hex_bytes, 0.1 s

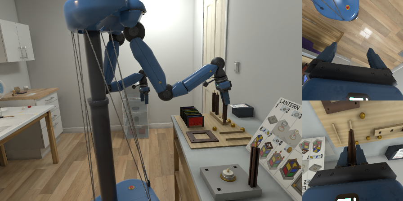R 415 304 1127, 25 97 2, -7 0 100, 23. L -73 402 1611, 0 100 0, -36 0 93, 94. Base. Camera 512, -1 24 97, 100 5 0

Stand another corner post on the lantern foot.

85E6D07EC800800800FFF800800800800800800000800800800
